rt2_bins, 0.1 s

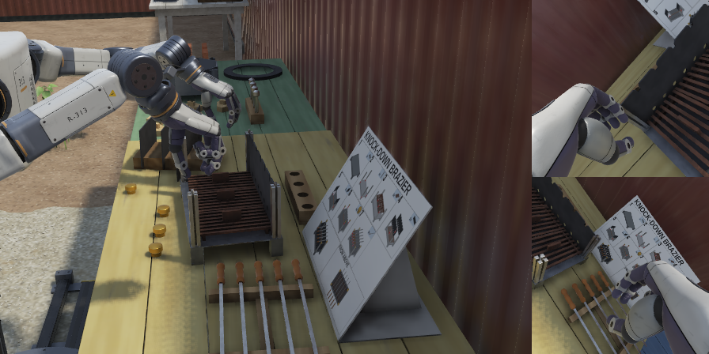R 500 -379 293, 0 0 -100, 90 43 0, 24, tips 15 27 124, 24 66 125, 6 66 125, -10 40 66, -21 39 60. L 576 166 197, 12 -2 -99, -95 30 -12, 21, tips 15 -29 124, 21 -65 125, 4 -65 126, -12 -66 122, -28 -67 109. Base. Camera 501 -1454 732, 11 91 -39, 99 -12 -2

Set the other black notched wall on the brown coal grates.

0 128 128 128 128 128 128 190 128 128 128 128 128 128 128 128 128 128 128 128 128 128 128 121 145 126 128 128 126 198 128 128 128 128 128 128 128 128 128 128 128 128 128 128 128 128 128 128
